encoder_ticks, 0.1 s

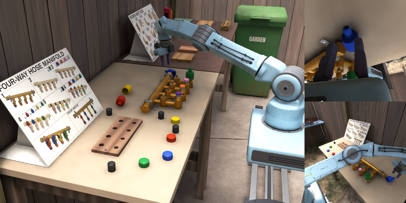R joints 17 71 -51 39 7 113 124, 639 -345 65, -16 7 -98, -46 -89 1, 32. Torso joints 493. Camera 204 1311 662, 27 -86 -44, -95 -30 0
2241,2853,1466,2489,2123,3337,3461,32,493

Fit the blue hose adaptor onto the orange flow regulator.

2233,2857,1465,2507,2139,3315,3476,32,493
